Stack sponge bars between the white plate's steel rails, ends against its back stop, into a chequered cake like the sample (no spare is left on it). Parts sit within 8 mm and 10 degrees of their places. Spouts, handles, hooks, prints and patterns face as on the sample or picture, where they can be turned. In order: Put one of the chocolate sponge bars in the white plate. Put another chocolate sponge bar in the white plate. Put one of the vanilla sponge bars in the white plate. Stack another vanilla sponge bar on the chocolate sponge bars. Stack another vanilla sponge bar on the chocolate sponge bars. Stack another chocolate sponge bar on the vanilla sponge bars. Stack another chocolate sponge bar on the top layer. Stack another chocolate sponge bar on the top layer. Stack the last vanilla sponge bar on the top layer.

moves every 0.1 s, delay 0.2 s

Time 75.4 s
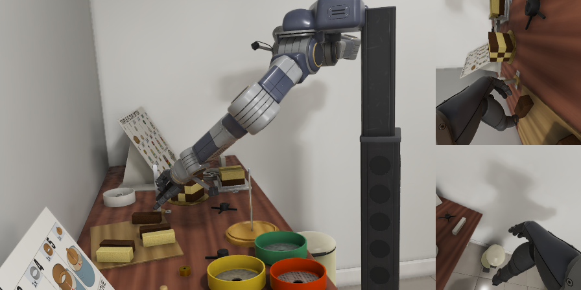C511 R555542736487599499506502600096t515488623i521606624m504606625r487607622l472604602e633505733 L447612593428570507491500400046t515484624i524423625m506423626r490460566l478461560e519534512

L499516500t500495500i500505500
L501513500t500495500i500505500m500506500
L501508499t500495500i500505500m500506500
L500504499t500496500i500505500m500506500
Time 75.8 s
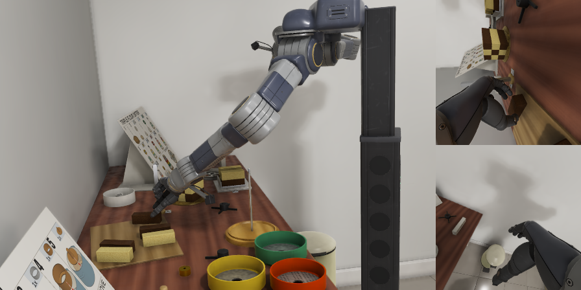C511 R555542736487599499506502600096t515488623i521606624m504606625r487607622l472604602e633505733 L446619594428570507491500400038t515480624i524427625m506427626r490460566l478461560e521541515

L500502500t500496500i500505500m500506500
Lt500496500i500505500m500506500
Lt499500500i500505500m500500499
Li500505500
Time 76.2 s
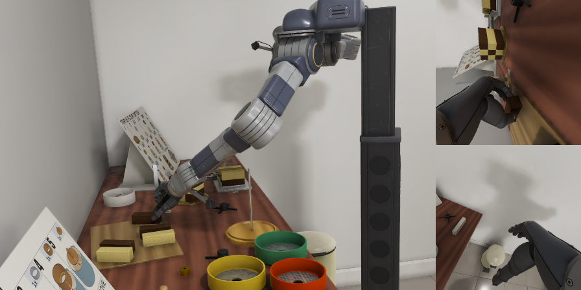C511 R555542736487599499506502600096t515488623i521606624m504606625r487607622l472604602e633505733 L446621594428570507491500400028t515476625i524433625m506433626r490460566l478461560e521542515

Lt500495499i499501500m500503499
Lt501491498i499501499m500505499r500500497l501499498
hold
Li500502499r500500497l501500497
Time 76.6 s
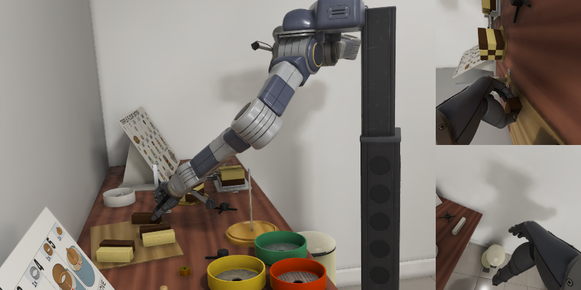C511 R555542736487599499506502600096t515488623i521606624m504606625r487607622l472604602e633505733 L446621594428570507491500400026t515476625i524435626m506435625r490460566l478461560e521542515

L502495500t501494499m500504499r500500497l500500498
L504489501i500503499l500500498
L510481504r500499497l500499498
L518474509
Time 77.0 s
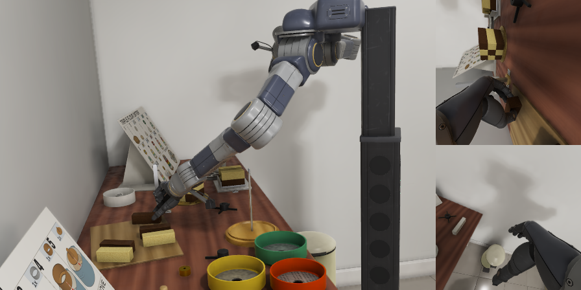C511 R555542736487599499506502600096t515488623i521606624m504606625r487607622l472604602e633505733 L446620594428570507491500400024t515474624i524435625m506435625r490460562l479461556e520540514

L525470515500500499500
L529468521
L531468527
L532469530499500499500t500495499r500499499l500500499
